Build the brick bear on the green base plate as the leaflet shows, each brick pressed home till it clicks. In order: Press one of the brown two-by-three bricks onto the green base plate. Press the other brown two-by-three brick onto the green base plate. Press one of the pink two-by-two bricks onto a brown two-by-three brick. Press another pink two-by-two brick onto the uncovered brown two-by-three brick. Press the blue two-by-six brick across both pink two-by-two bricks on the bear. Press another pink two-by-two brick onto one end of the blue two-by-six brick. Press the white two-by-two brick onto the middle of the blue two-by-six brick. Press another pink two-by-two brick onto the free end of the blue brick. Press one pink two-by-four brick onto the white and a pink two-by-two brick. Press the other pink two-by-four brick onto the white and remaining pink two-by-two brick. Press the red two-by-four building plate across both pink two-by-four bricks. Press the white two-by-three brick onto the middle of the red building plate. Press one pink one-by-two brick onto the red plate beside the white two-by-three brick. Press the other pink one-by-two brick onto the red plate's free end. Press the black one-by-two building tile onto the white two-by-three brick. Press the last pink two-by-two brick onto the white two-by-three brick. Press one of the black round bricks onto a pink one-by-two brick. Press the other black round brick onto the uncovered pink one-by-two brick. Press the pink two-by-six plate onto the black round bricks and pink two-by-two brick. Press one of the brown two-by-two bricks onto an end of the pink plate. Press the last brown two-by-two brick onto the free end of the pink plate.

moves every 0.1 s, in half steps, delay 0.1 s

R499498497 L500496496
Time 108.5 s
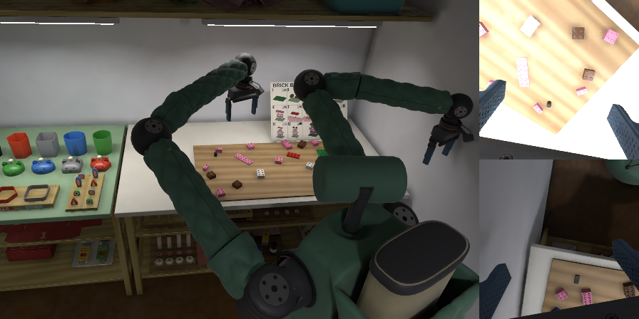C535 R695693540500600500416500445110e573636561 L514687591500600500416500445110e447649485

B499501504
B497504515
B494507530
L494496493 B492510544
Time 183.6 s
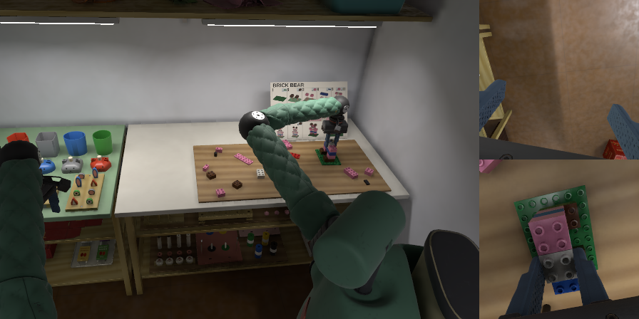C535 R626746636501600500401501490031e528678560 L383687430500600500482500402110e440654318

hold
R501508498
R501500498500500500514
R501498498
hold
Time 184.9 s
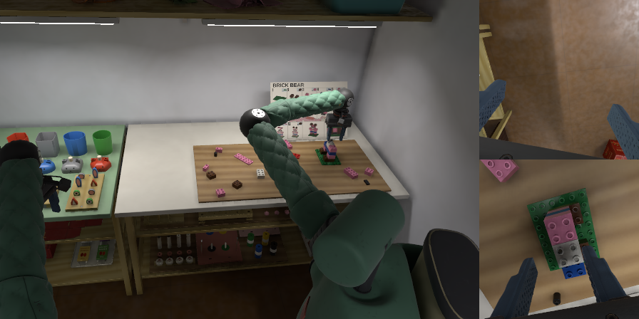C535 R630735633501600499400501498050e529675559 L383687430500600499482499402110e440654318

R587502440502536501500e532510517
R590516437500538500500
R588528436500540500500
R585536439500540500500
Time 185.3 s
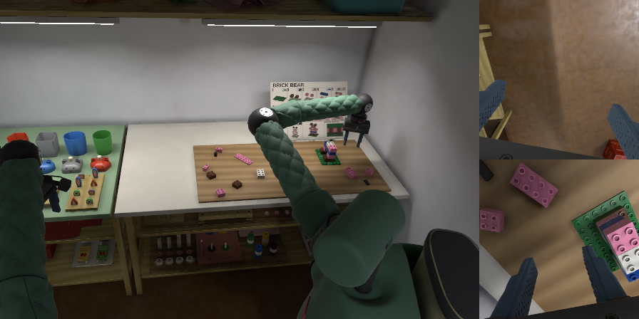C535 R648736621501600500403501525050e536676563 L384687430500600499482499402110e440654318

R582546440500538500500
R576550446500536500500
R560550457500532500500
R546548467500526500500
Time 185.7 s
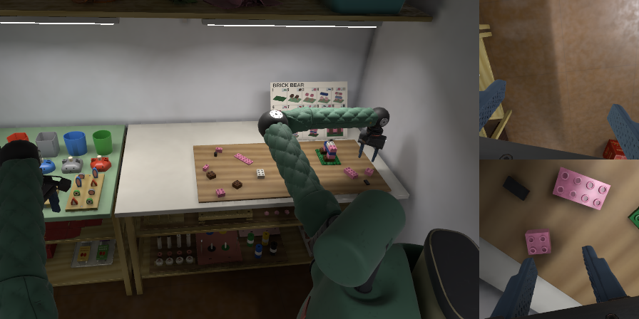C535 R664747610500600500414500551050e546681568 L383687430500600499482500402110e440654318

R525536482502516501500
R510524491502508501500
R503512497
R503502499
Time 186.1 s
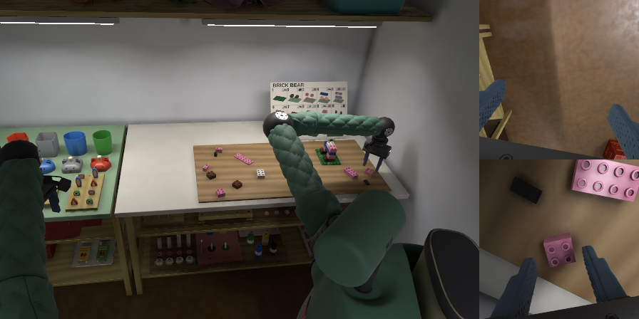C535 R669754606500600500420499560050e551683570 L383687430500600499482499402110e440654318

hold
hold
R501512498
R498528499
R498532499
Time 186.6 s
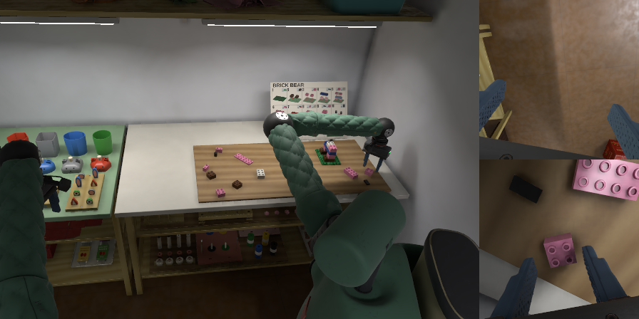C535 R669756606500600500420500560050e552683570 L383687430500600499482500402110e440654318

R501524498
R501512498
R501502498
hold
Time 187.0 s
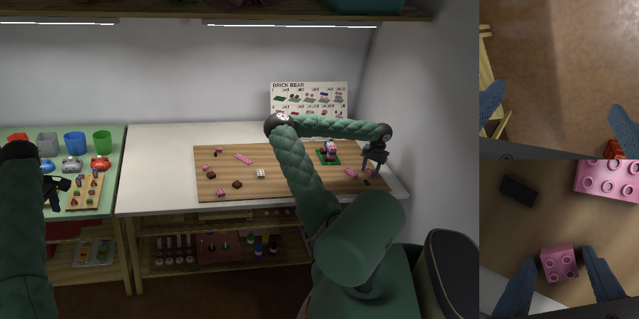C535 R669762607500600500420500560050e552684570 L383687430500600499482499402110e440654318

R501496498500502500460
R501498498500502500460
R501498498500500500460
R503498499500500500467
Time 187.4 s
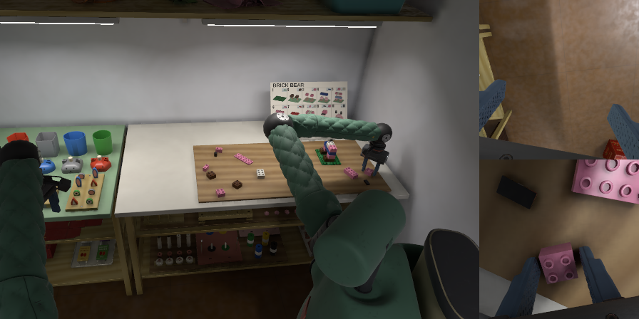C535 R669762607500600500420500560033e552684570 L383687430500600499482500402110e440654318

hold
hold
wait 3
R501482498
R500466500500498500500
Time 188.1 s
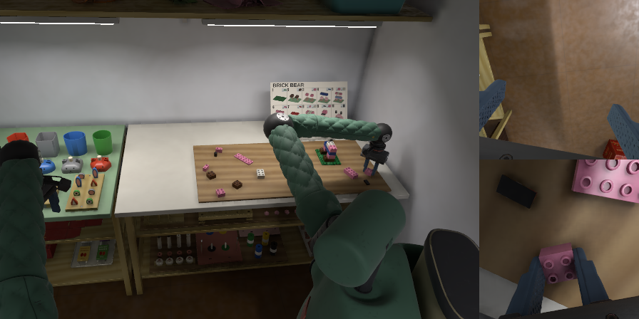C535 R669762607500600500420500560031e552684570 L383687430500600499482499402110e440654318

R491446507500488500500
R477430519500480500500
R459426533500472500500
R445432545500470500500
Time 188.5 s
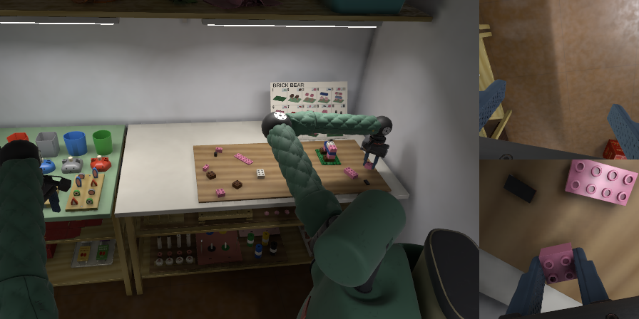C535 R666752609500600500416500554031e549682569 L383687430500600499482499402110e440654318

R438442553499468502500e460476482
R436452556499468502500
R433456559502468501500
R430464560502468501500
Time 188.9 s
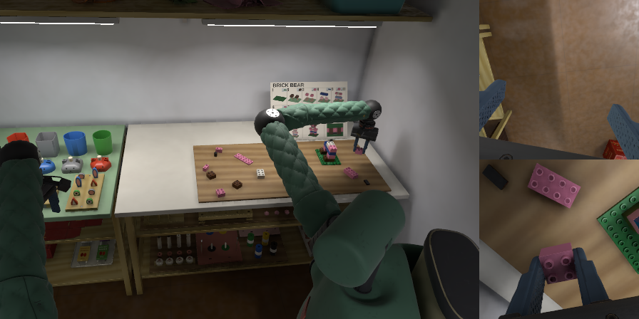C535 R653739620500600500405500532031e542678566 L383687430500600499482499402110e440654318

R428470561500468500500
R428476561500468500500
R429486560502468501500
R435496554502472501500
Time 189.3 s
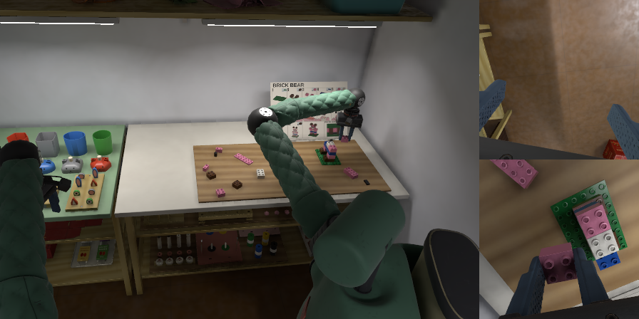C535 R637733634500600500400500509031e535676562 L383687430500600499482499402110e440654318

R450510543500478500500
R469522529500484500500
R487524512501492503500
R497518503502496501500
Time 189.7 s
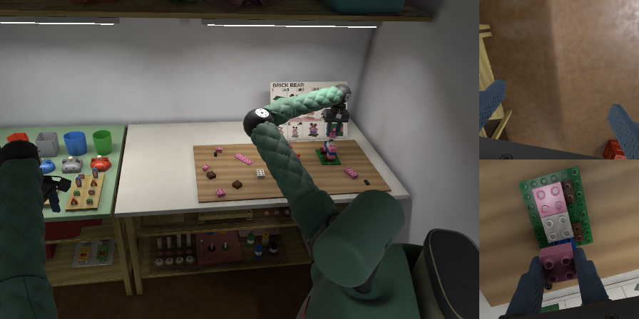C535 R626736643500600499400500492031e532676561 L383687430500600499482499402110e440654318

R501510496
R501502496500500500500
hold
hold
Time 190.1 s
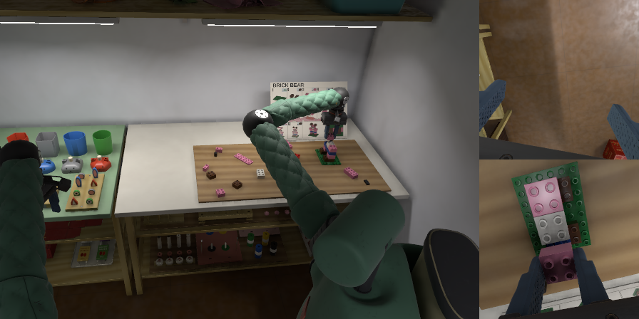C535 R625739644500600500400500490031e532677561 L383687430500600499482500402110e440654318

R503502499
R503510499e501504503
R503516499
R501516496
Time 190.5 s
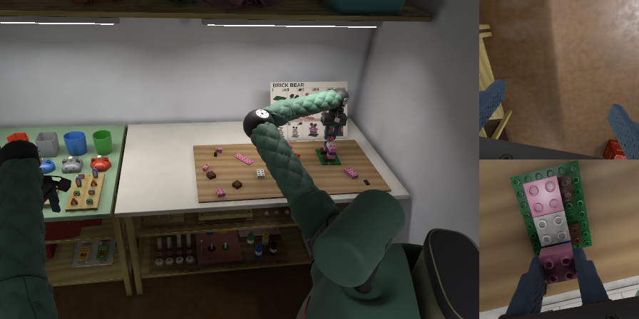C535 R625741644500600500400500490031e532677562 L383687430500600499482499402110e440654318

R501516496
R501512498
R503508499
R503504499
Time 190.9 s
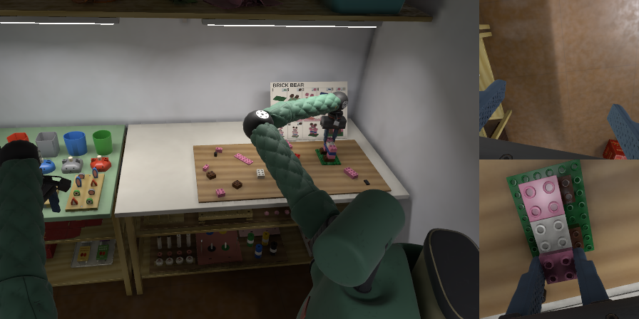C535 R625745644500600500400500490031e532678562 L383687430500600499482499402110e440654318

hold
R501500496
hold
hold
R501504498
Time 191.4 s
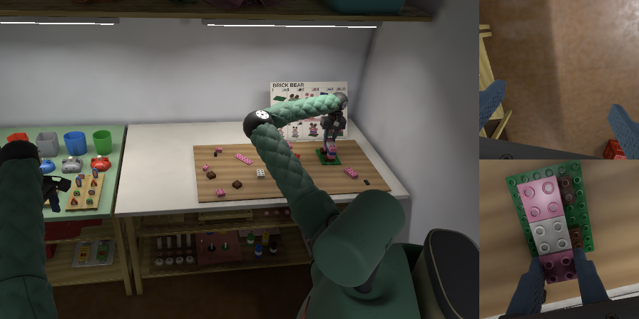C535 R625745644500600500400500490031e532678562 L383687430500600499482499402110e440654318

R501508498
R501510498
R501514498
R501512498
R501516498
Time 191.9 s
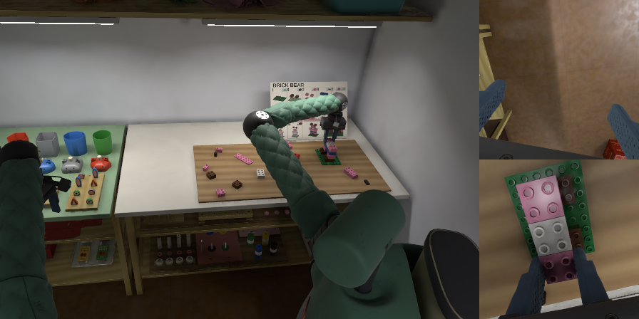C535 R625746644500600500400500490031e532679562 L383687430500600500482500402110e440654318

hold
hold
R501508498
R501498498500500500514
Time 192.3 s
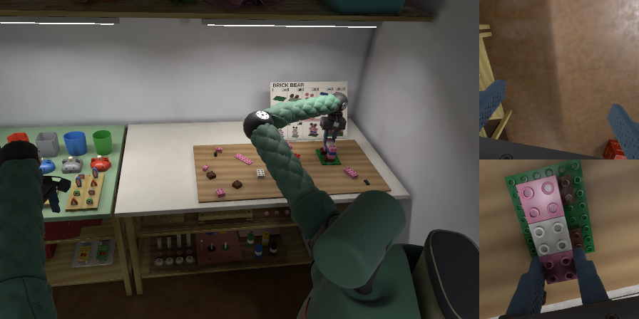C535 R625746644500600500400500490031e532679562 L383687430500600500482500402110e440654318

hold
R501496496
hold
hold
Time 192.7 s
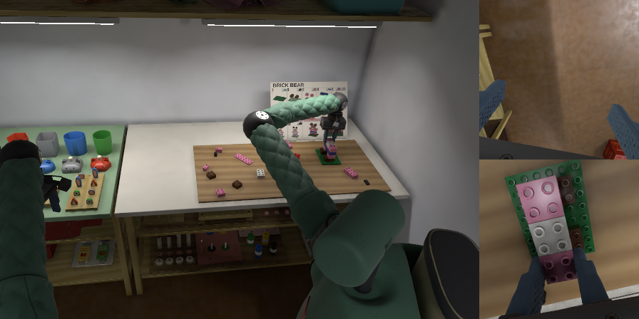C535 R625746644500600500400500490031e532679562 L383687430500600499482499402110e440654318

hold
hold
hold
R501494498
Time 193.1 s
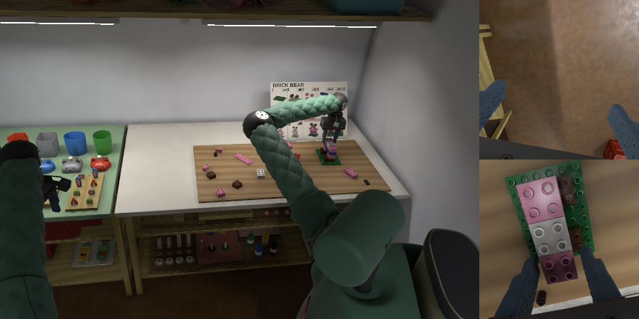C535 R625746644500600500400500490045e532679562 L383687430500600499482499402110e440654318

R503482499
R504464495500498500505
R509444482500492500500
R516432466500486500500e491476490
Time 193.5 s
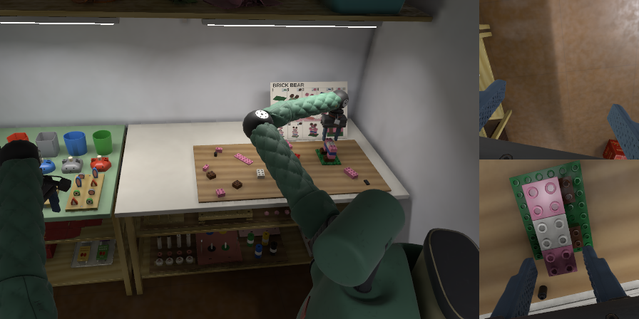C535 R626741643500600500401500489050e532678562 L383687430500600499482499402110e440654318

R529442443500484500500e489476489
R540462423500482500500e487478488
R547488411500480500500e489488491
R548510407499480502500
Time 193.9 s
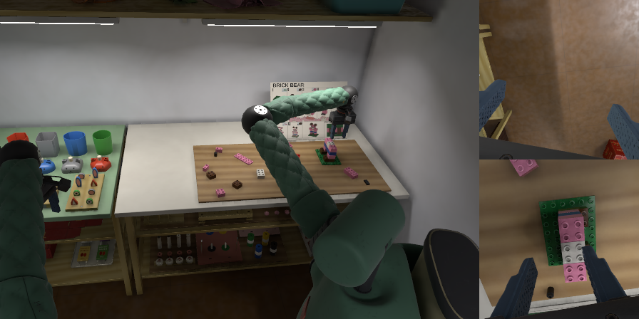C535 R632731630500600500403500476050e530672559 L383687430500600499482500402110e440654318

R547530409500480500500
R544542417500480500500
R540554423498480499500
R536562432498482499500
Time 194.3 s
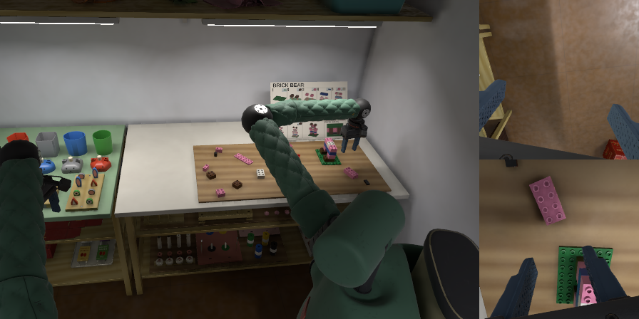C535 R642739612500600501408500462050e530671559 L383687430500600499482499402110e440654318

R526562450500484500500
R515558467500488500500
R506540485500492500500
R502524494
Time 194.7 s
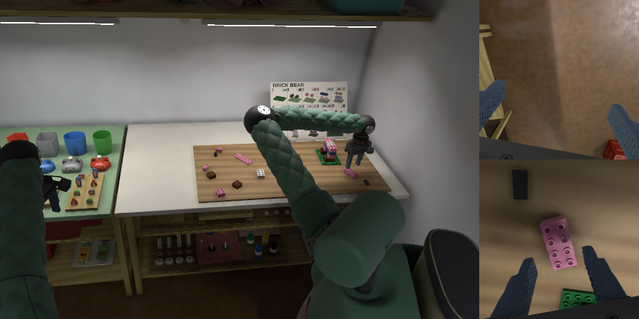C535 R646752603500600500412500452050e532672560 L383687430500600499482499402110e440654318

R501510496500498500500
hold
hold
hold
R500514500
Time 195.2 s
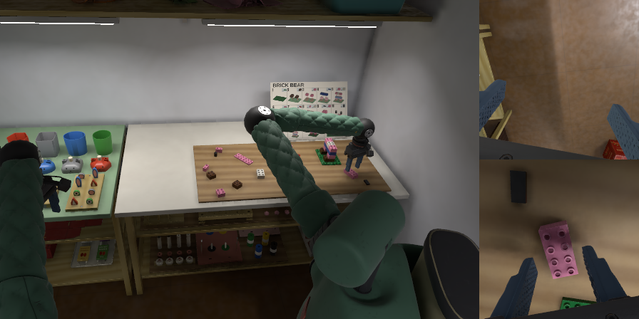C535 R647754603500600500413500451050e533673561 L383687430500600499482499402110e440654318

R499530502500498500500
R500532500
R501524498
R501512496
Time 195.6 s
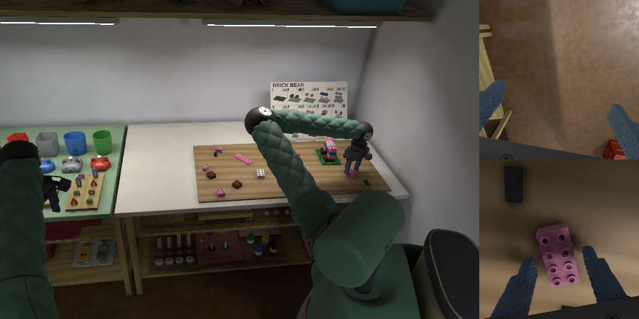C535 R646760603500600500413500450050e533674561 L383687430500600499482499402110e440654318

hold
hold
R501496498500500500460
R501498498500500500460
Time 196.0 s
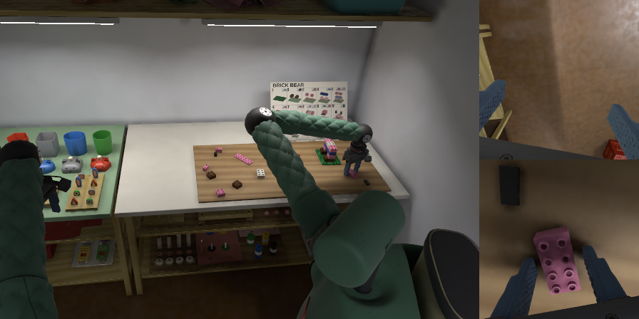C535 R646762603500600500413500450050e533675562 L383687430500600499482500402110e440654318

R503498499500500500460
R503496499500500500461
hold
hold
hold
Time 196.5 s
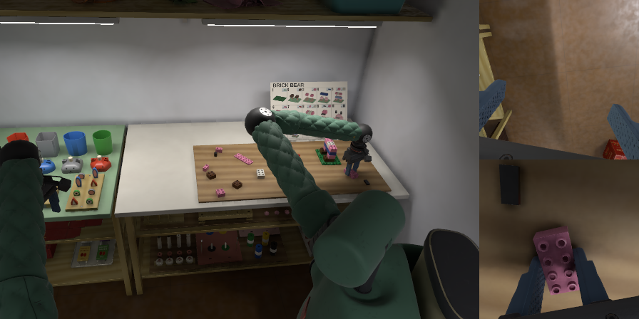C535 R646762603500600500413500450031e533675562 L383687430500600499482499402110e440654318

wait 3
R501482498500502500500
R500462500500504500500
R497438503500510500500
R494418509500518500500
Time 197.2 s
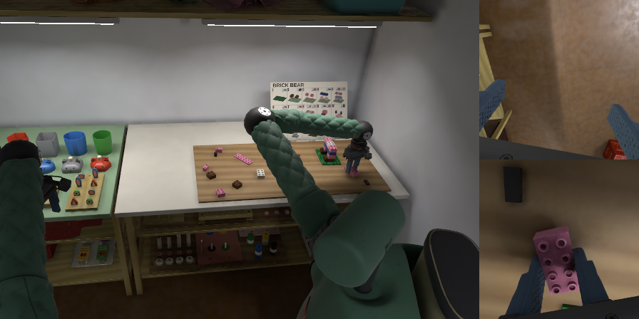C535 R646757603500600500412500452031e533674561 L383687430500600499482499402110e440654318

R485406520500524500500
R476408533499524502500
R463424550501524503500
R453442563502524501500
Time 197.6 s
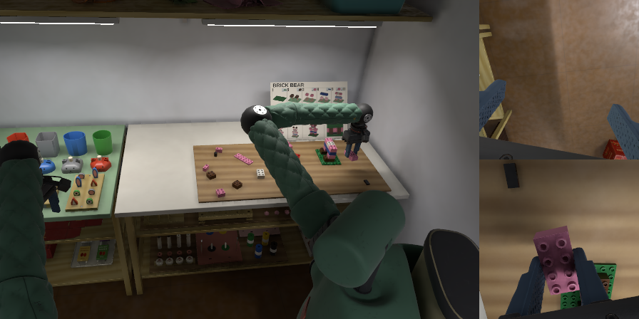C535 R642738609500600500405500468031e529672559 L383687430500600499482500402110e440654318

R447466572500524500500
R446492571500524500500e480508492
R455512559502520501500
R468524541502514501500
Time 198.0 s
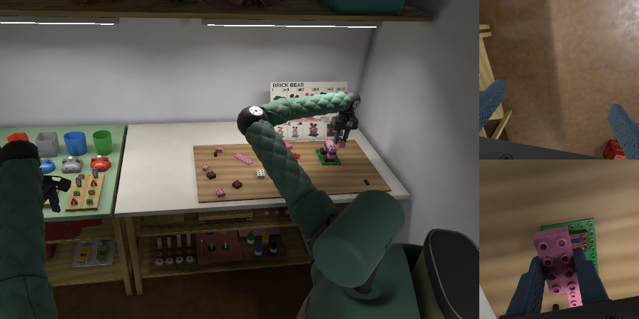C535 R630733625500600499401500485031e526672557 L383687430500600499482499402110e440654318

R487526521
R498522506
hold
R501500496
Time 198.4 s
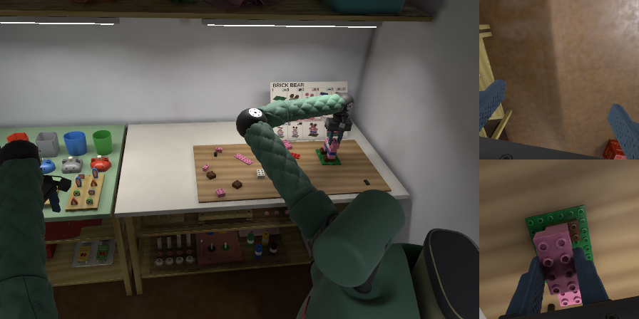C535 R627739629500600500401500490031e525674557 L383687430500600499482499402110e440654318

hold
R501498498500502500500
hold
hold
R503498497
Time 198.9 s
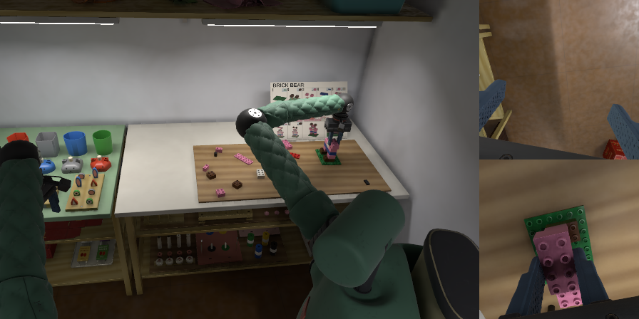C535 R627739629500600500400500490031e525674557 L383687430500600499482499402110e440654318

hold
R503500497
R503502499
R501504498
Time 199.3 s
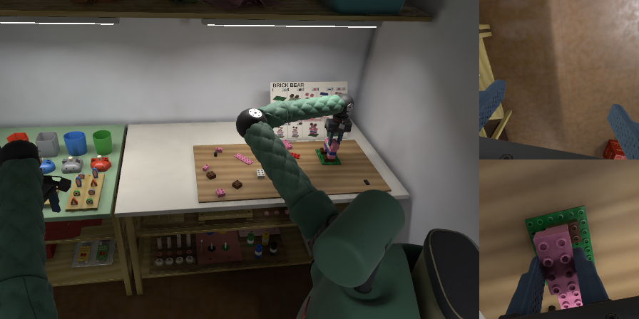C535 R627740629500600500400500491031e525674557 L383687430500600499482499402110e440654318

R501504498
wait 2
R503506497
R501510496
R501514496
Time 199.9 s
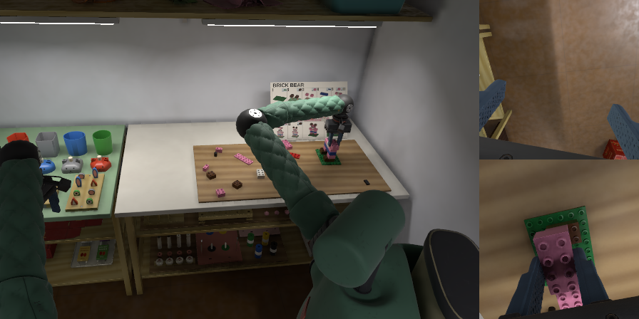C535 R627740629500600500400500490031e525675558 L383687430500600499482500402110e440654318

R501520496
R501520496
R501522496
R501524496
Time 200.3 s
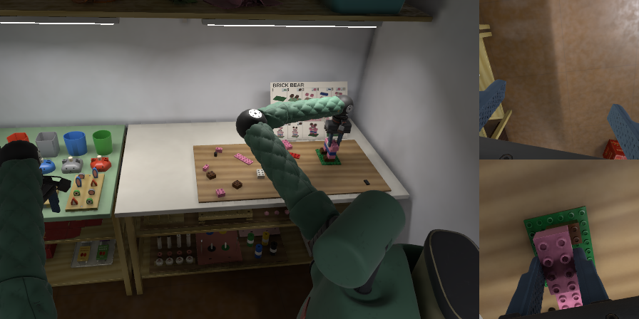C535 R627741629500600501400500491031e525675558 L383687430500600500482500402110e440654318

hold
hold
R501510496
R503500497498500499514
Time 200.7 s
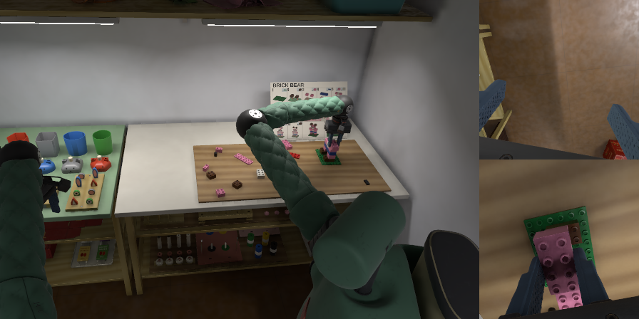C535 R627741629500600501400500491031e526676558 L383687430500600500482500402110e440654319

R501498496
R501496496
hold
R502488494
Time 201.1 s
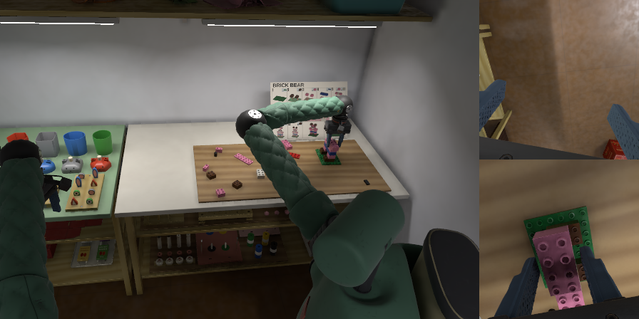C535 R627741629501600500400501491045e525676558 L383687431500600499482499402110e440654318

R501478496
R501464498500500500505
R499450502
R491442505499498502500
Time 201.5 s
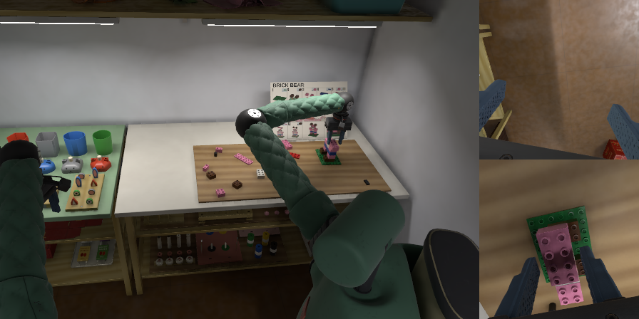C535 R627736628501600500400501491045e525675557 L383687430500600499482499402110e440654318

R467452517501494503500
R441472530502490501500
R421492541500486500500e461502478
R410508548500484500500e464506481
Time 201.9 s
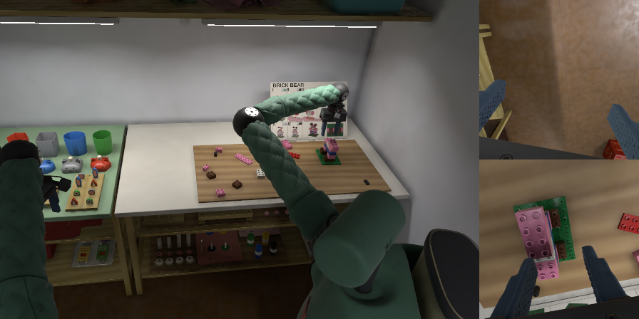C535 R618728634500600500401500485050e522672555 L383687430500600499482500402110e440654318

R406520551500484500500e463514481
R406526551500484500500
R411534548502484501500
R415540545502484501500
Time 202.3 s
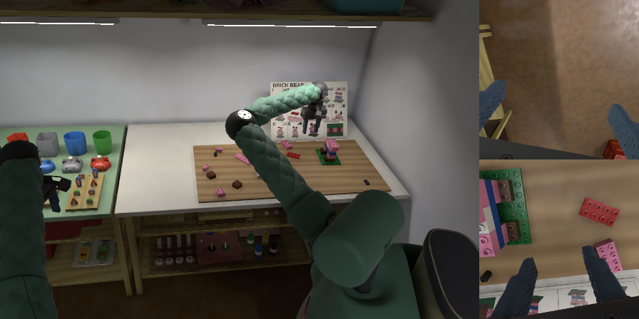C535 R598734645501600500404500473050e516673551 L383687430500600499482499402110e440654318

R421550541499484502500
R429556538499486502500e487534499
R448558528502488501500e489532500
R463554517502490501500e491532501
